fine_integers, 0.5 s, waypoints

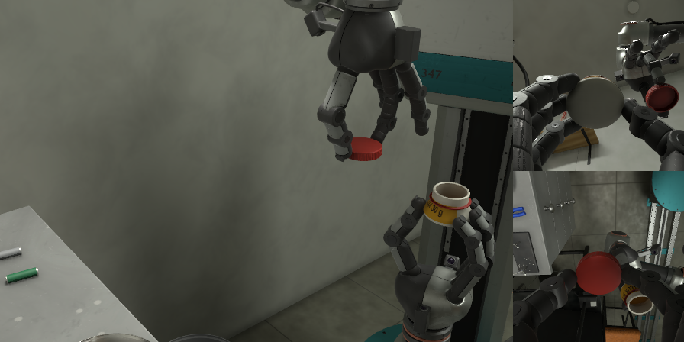R 563 -62 323, 0 0 -100, -94 34 0, 41, tips 0 -30 145, 23 83 142, 0 29 146, -23 83 142. L 540 35 237, 0 0 100, 0 -100 0, 45, tips 0 30 144, 23 -26 146, 0 -33 147, -23 -22 145. Base. Camera 1161 134 579, -79 -44 -43, -48 88 -1
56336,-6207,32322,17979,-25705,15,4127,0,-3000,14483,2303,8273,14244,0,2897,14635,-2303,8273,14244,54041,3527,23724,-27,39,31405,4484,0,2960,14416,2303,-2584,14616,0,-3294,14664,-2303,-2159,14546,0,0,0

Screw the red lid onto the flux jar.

54457,3650,32253,21275,-23177,21,2678,0,-2560,14400,2303,8239,14261,0,2074,14422,-2303,8240,14261,54062,3515,23744,-17,16,31405,2985,0,60,13416,2303,-852,14122,0,-594,13764,-2303,-1159,14246,-3,3,0
